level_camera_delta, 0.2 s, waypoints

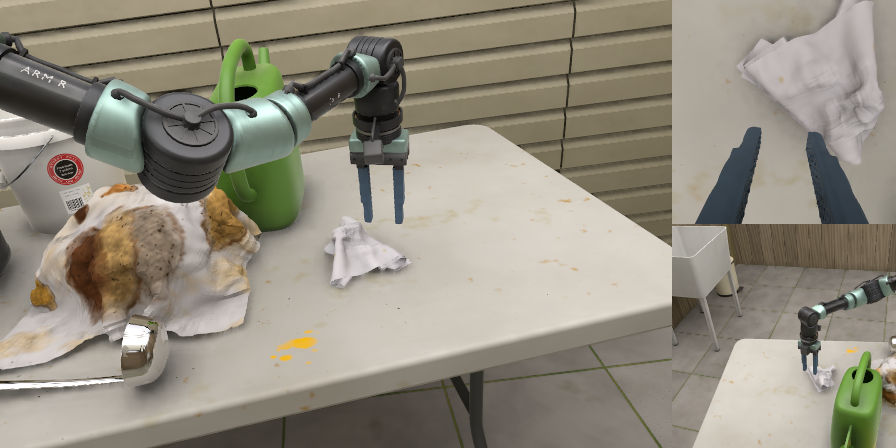R 30 383 727, -1 99 12, -97 -4 24, 37. Camera 444, -6 47 88, 99 12 0

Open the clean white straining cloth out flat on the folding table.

R501502504498517500500
